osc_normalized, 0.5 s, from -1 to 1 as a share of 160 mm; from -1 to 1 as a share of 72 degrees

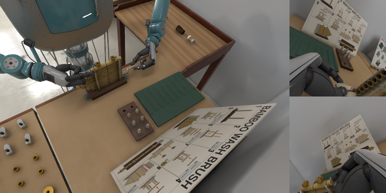R 338 -61 134, 8 97 -24, 99 -6 10, 0, tips 21 44 80, 15 60 128, 6 43 75. L 346 141 58, -6 -96 -26, -98 1 17, 1, tips 15 -35 124, 17 -57 125, 6 -45 63. Base. Camera 745 -163 586, -39 39 -84, 60 80 9

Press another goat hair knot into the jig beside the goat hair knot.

[0.000, 0.000, 0.000, 0.000, 0.000, 0.000, 1.00, 0.000, 0.000, 0.000, 0.014, -0.068, -0.017, 0.000, 0.000, 0.000, -0.030, -0.103, -0.034, -0.028, 0.007, 0.008, 1.00, 0.000, 0.000, 0.000, 0.000, 0.000, 0.000, 0.000, 0.000, 0.000, 0.000, 0.000, 0.000]
